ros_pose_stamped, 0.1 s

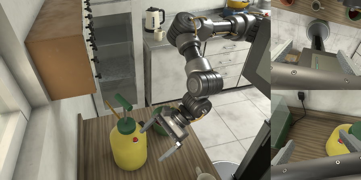R 628 53 285, 76 12 -64, 31 -93 20, 110. L 293 120 608, 0 0 -100, 0 -100 0, 110. Camera 739 432 872, -13 -75 -65, -97 22 -6
right_pose: {position: {x: 0.6282, y: 0.0528, z: 0.2853}, orientation: {x: 0.887, y: 0.186, z: 0.423, w: 0.024}}
right_gripper: {position: 0.1096}
left_pose: {position: {x: 0.2932, y: 0.1200, z: 0.6079}, orientation: {x: 1.000, y: 0.000, z: 0.000, w: 0.000}}
left_gripper: {position: 0.1100}

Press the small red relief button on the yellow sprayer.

finished: true
